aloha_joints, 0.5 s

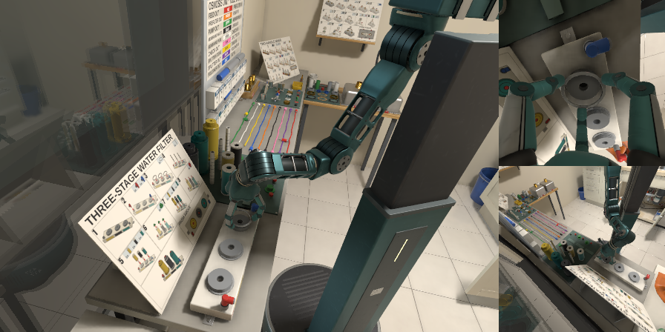R joints -103 24 81 -41 -103 -98, 51 434 59, 0 0 -100, -98 -19 0, 68, tips 0 -39 152, 38 22 152, -39 22 152. Torso joints 764. Base. Camera -564 664 697, 77 -30 -56, -31 -95 9
[-1.800, 0.419, 1.417, -0.718, -1.797, -1.718, 0.46, 0.000, -0.039, 0.152, 0.038, 0.022, 0.152, -0.039, 0.022, 0.152, 0.764, 0.000, 0.000, 0.000]

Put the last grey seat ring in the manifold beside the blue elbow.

[-1.799, 0.410, 1.394, -0.713, -1.772, -1.697, 0.36, 0.000, -0.034, 0.151, 0.030, 0.018, 0.151, -0.032, 0.019, 0.151, 0.764, 0.000, 0.000, 0.000]
